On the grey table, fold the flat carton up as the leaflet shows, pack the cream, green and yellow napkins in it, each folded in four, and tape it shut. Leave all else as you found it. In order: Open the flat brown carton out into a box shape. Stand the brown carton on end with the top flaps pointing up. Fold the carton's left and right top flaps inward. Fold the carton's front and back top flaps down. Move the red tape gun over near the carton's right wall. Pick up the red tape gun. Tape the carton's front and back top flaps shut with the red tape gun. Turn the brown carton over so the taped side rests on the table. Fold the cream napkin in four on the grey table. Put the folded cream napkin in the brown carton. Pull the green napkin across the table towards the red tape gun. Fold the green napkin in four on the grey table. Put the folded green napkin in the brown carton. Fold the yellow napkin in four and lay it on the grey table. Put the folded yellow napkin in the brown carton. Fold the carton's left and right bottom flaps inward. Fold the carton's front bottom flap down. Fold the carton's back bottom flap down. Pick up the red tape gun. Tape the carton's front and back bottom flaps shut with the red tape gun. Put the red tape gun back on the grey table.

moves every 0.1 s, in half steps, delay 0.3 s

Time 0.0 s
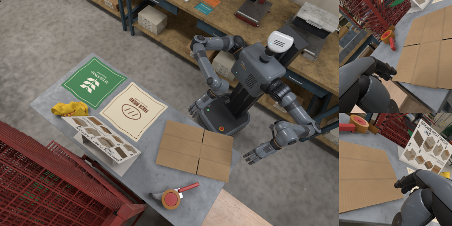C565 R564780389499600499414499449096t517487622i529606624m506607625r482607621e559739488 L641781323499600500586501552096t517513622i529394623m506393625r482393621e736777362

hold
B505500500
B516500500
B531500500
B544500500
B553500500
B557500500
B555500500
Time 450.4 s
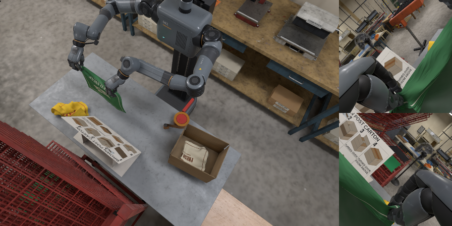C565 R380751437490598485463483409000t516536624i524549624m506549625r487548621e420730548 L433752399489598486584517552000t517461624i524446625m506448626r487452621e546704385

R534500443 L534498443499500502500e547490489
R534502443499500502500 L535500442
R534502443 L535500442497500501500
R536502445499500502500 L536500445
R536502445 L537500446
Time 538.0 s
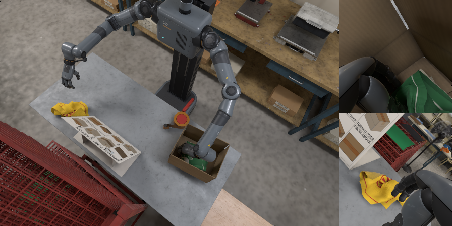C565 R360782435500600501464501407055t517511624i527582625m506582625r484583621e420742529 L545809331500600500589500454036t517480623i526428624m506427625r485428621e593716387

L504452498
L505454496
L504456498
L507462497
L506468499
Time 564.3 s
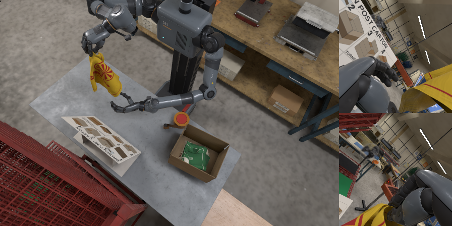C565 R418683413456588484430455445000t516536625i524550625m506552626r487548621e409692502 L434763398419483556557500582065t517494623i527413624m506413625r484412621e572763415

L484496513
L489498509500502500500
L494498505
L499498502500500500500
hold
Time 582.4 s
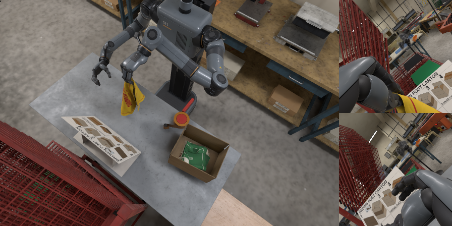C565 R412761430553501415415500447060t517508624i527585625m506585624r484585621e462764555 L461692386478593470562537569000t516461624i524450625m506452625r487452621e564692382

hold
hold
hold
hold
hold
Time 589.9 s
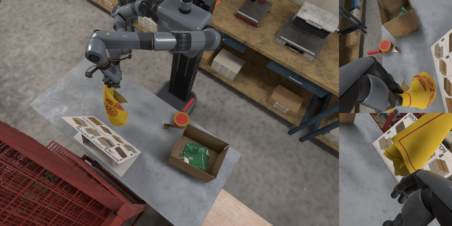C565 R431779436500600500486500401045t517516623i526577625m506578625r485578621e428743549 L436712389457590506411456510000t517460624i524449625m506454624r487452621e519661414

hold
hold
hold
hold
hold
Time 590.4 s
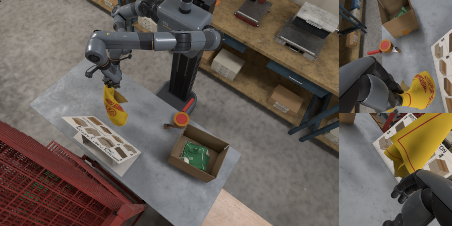C565 R431779436500600500486500401045t517516623i526577625m506578625r485578621e428743549 L436712389457590506411456510000t517460624i524449625m506454624r487452621e519661414

hold
hold
hold
hold
hold
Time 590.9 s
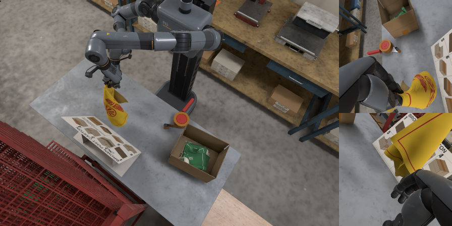C565 R431779436500600500486500401045t517516623i526577625m506578625r485578621e428743549 L436712389457590506411456510000t517460624i524449625m506454624r487452621e519661414

hold
hold
hold
hold
hold
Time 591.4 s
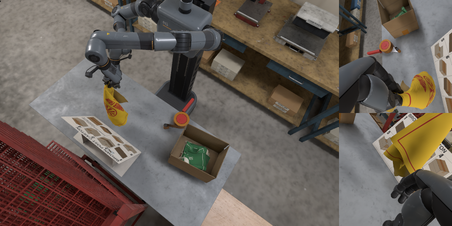C565 R431779436500600500486500401045t517516623i526577625m506578625r485578621e428743549 L436712389457590506411456510000t517460624i524449625m506454624r487452621e519661414

hold
hold
hold
hold
hold
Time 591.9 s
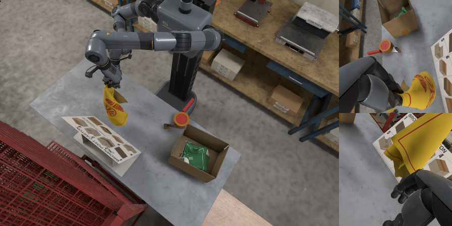C565 R431779436500600500486500401045t517516623i526577625m506578625r485578621e428743549 L436712389457590506411456510000t517460624i524449625m506454624r487452621e519661414

hold
hold
hold
hold
hold
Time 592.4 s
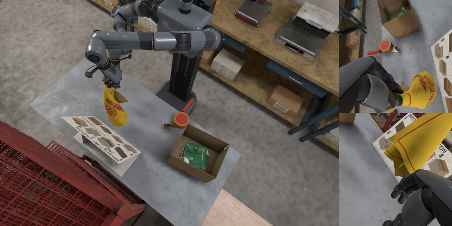C565 R431779436500600500486500401045t517516623i526577625m506578625r485578621e428743549 L436712389457590506411456510000t517460624i524449625m506454624r487452621e519661414

R512492494500498507500t500502500i500499500m500498500r500498500
R524484483499498512500t500505500i500495500m500495500r500495500
R535476473500496517500
R543470469500496522500t500502500i500499500m500499500
R547466467497494525500t501509498i500495499m500498499
R545466466497494525500t500501500i500499500m500499500
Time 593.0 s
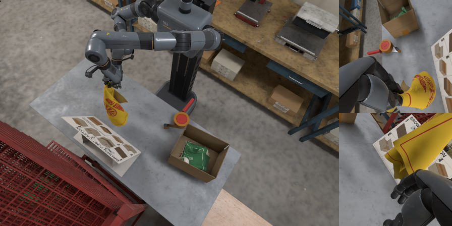C565 R435776433492600500488499401037t517520623i526574625m506574625r485574621e427745544 L436712389457590506410456510000t517460624i524449625m506454624r487452621e519661414

R543464466497494525500t501509498i500494499m500496499
R543464466497494525500t499497501i500501500m500500501
R541464465497494525500
R538462466499496523500i500503501
R534460465500496522500
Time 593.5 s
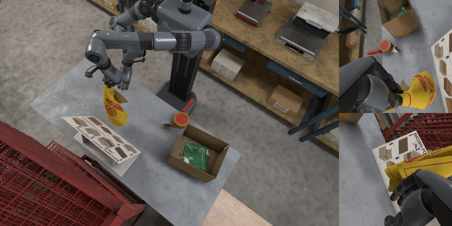C565 R447766423469595496494494400027t517527622i526569624m506571624r485573621e425749527 L436712389457590506410456510000t517460624i524449625m506454624r487452621e519661414

R532460464500496522500
R529462462499494523500
R527464458497494525500
R519476455497494525500
R513490453497494525500
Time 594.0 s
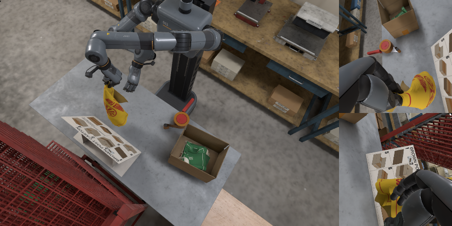C565 R455755413449586493499492400034t517522623i526572625m506572625r485573621e425748505 L436712389457590506410456510000t517460624i524449625m506454624r487452621e519661414

R503500456498496520500
R496506463499498516500
R492508473499498509500
R493506483498498506500e493490495
R495504494
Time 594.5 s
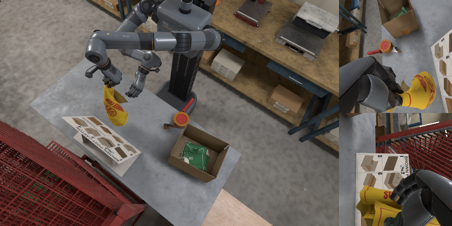C565 R457752401433573490505490401034t517522623i526572625m506572625r485573621e427744491 L436712389457590506411456510000t517460624i524449625m506454624r487452621e519661414

hold
R500500500
hold
hold
hold
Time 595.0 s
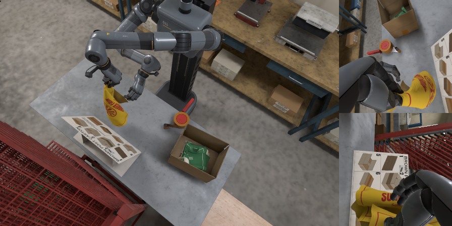C565 R456753399431571489506490401034t517522623i526572625m506572625r485573621e427742491 L436712389457590506411456510000t517460624i524449625m506454624r487452621e519661414

hold
R498504496
R493512493
R488518489
R484522489
R481526489
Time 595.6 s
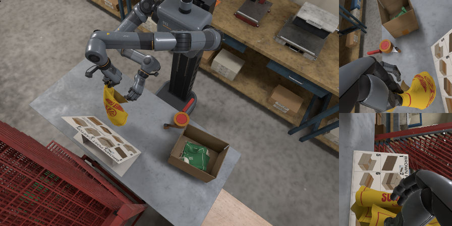C565 R455754398431571489506490401034t517522623i526572625m506572625r485573621e427742491 L436712389457590506411456510000t517460624i524449625m506454624r487452621e519661414

R480526494
R480526498
R480524498
R482520498
R486516500
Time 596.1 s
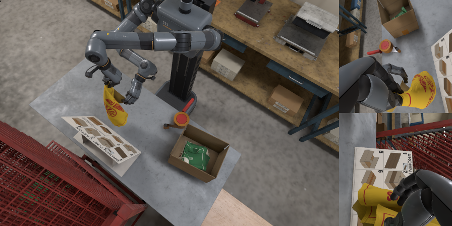C565 R450761396431571489506490401034t517522623i526572625m506572625r485573621e426743494 L436712389457590506411456510000t517460624i524449625m506454624r487452621e519661414

R490514500
R493510500
hold
hold
hold
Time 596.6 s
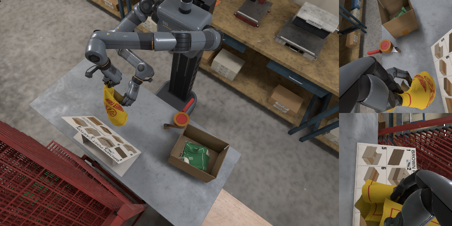C565 R446765395431571489506490401034t517522623i526572625m506572625r485573621e425744497 L436712389457590506411456510000t517460624i524449625m506454624r487452621e519661414

Rt500505500i499495500m500494500r501494499
hold
Ri499494500m500494500r501494500
Rt500504501i499494500m500494500r500495500
Rt500503501i499494500m500494500r500495500
Rt500504500i499494500m500494500r500495500
Rt500506500i499494500m500494500r500495500
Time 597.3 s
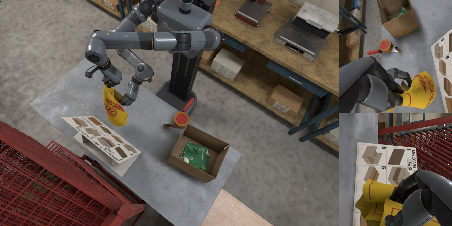C565 R446765395431571489506490401023t517527623i525567625m506566625r486566621e425744497 L436712389457590506411456510000t517460624i524449625m506454624r487452621e519661414

Rt500507500i499494500m500494500r500495500
Rt500506500i499494500m500494500r500495500
Rt500507499i499493499m500494499r500495500
Rt500507499r500495500
Ri499494499m500494499r500495500
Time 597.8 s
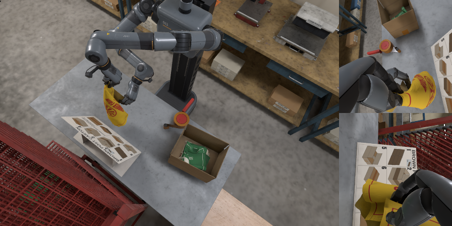C565 R446765395431571489506490401006t517534624i524557625m506557625r486559621e425744497 L436712389457590506411456510000t517460624i524449625m506454624r487452621e519661414

Rt500505500r500495500
Rt501502499i500496499m500499499r501494500
Rt502514496i499492497m500496498
Rt503524491i499486495m500492496
Rt504530487i499483493m500490495
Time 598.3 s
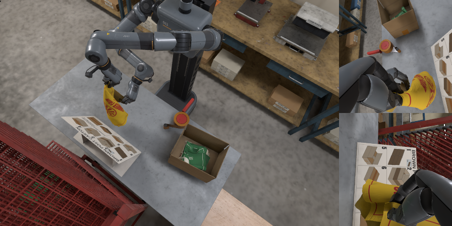C565 R446765395431571489506490401000t516537625i524553625m506552625r487552621e425744497 L436712389457590506411456510000t517460624i524449625m506454624r487452621e519661414

hold
Rt506528488i499484493
hold
hold
hold
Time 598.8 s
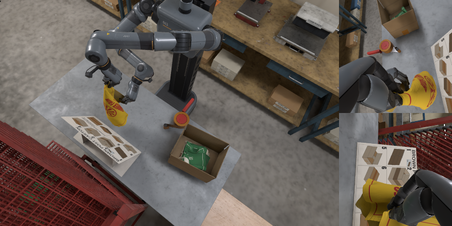C565 R446765395431571489506490401000t514540624i524549624m506552625r487547621e425744497 L436712389457590506411456510000t517460624i524449625m506454624r487452621e519661414

hold
hold
hold
hold
hold
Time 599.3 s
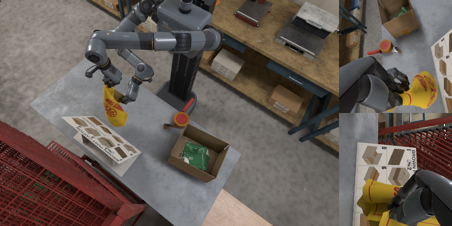C565 R446765395431571489506490401000t514540624i524549624m506552625r487547621e425744497 L436712389457590506411456510000t517460624i524449625m506454624r487452621e519661414

hold
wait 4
R502498504504494498500 L503502499497504501500
R503496509509490497500 L504502498494512501500
R504494515513486495500 L507502497490518500500
R506492516517482493500 L508504496488520499500
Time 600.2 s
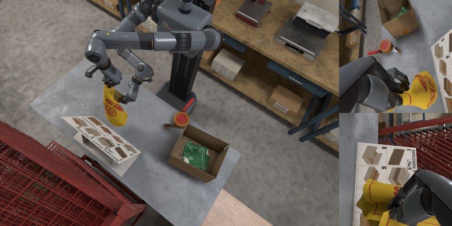C565 R446765396432572488508491401000t514540624i524549624m506552625r487547621e424743497 L436712389457590506411456511000t517460624i524449625m506454624r487452621e519661414

R506492519518480491500 L508504496488522499500
R504490519517480493500 L508504496487522501500
R502492518517482493500 L509506497487522501500e521478498
R502490518520482492500 L511506495488522499500
R501490520520480492500e480470511 L512508496488522499500
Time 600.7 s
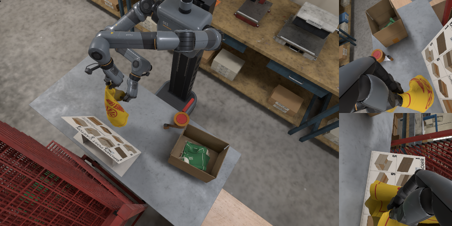C565 R448764400438578489524505403000t513540624i524548624m506552625r487547621e420739501 L438713388458591505415459532000t517460624i524449625m506454624r487452621e524657412

R501490520517480493500 L511508495486522500500
R498490520517482493500 L511508495487522501500
R498490520518482491500 L512508496487522501500
R499490519518480491500 L512508496488522499500
R498490518517480493500m500489495 L512508496488522499500
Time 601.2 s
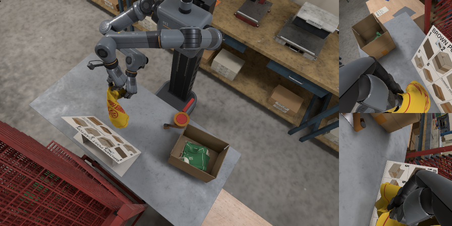C565 R448762406445583493541519411000t513540624i524547624m506552625r487547621e416733504 L440716386459591503424464554000t516460624i524449625m506453625r487452621e529653411

R495490518515480493500 L512508496488522496500
R494490520512478494500 L511508498489522495500
R495490521510476492500 L511506498489524495500
R494490523510476492500 L513508499487524494500
R494490523510476492500 L514508500487524494500e515488503
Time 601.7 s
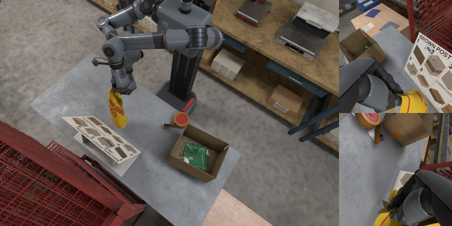C565 R447759411452588495559528424000t513540624i523547624m506552626r487547621e413727507 L444718385462592501436473572000t516460624i524449625m506453625r487452621e535650409

R491488523512476494500 L514508500489524495500e517486504
R490488522513476492500 L514508500489524495500
R490488522511476491500t508528488 L516510501489522495500
R489488524510476492500 L518512502489524495500
R489488524510476492500 L518512502489524495500
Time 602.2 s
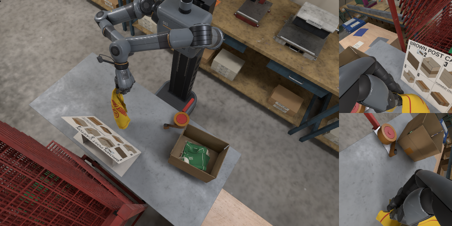C565 R446756417460591494577530443000t512540624i523546623m506553626r487547621e411723511 L447720385467594498454485587000t516460624i524450625m506453625r487452621e539647409

R488488521512476494500 L518510502489524495500
R486488520512476494500 L518510502487524494500
R486488520512476494500 L518512502487524494500
R486486517510476492500 L517512504489522495500
R485486514510476492500 L518512505489524495500
